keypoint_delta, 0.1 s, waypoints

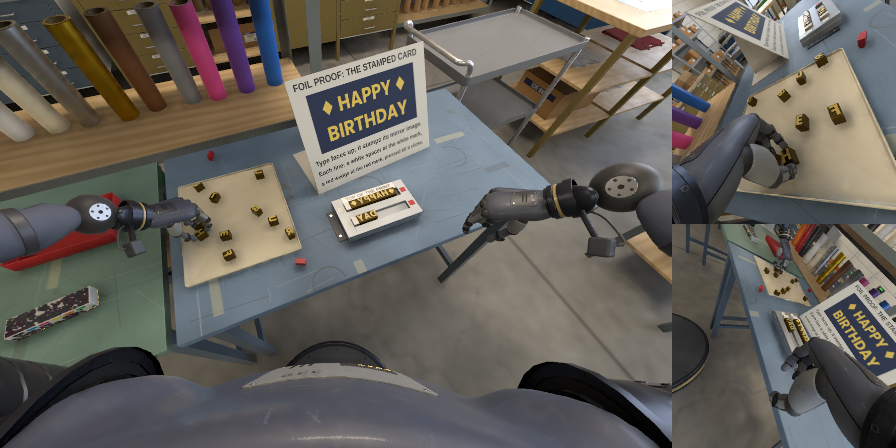R 312 481 271, -5 100 2, -93 -5 37, 21, tips 15 22 125, 15 72 126, 7 43 74, -10 40 66, -21 39 59. L -355 576 328, 3 100 3, -71 5 -71, 14, tips 15 -27 125, 15 -68 126, 6 -44 74, -10 -40 66, -22 -39 59. Base. Camera 603, 0 85 52, 100 0 0

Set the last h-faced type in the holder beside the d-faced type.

R500501501502500498494499502t500500500i500500500m500500500r500500499l500500500 L500500500510499510490501491t500493499i500506500m500500500r500500500l500500500 B500500500
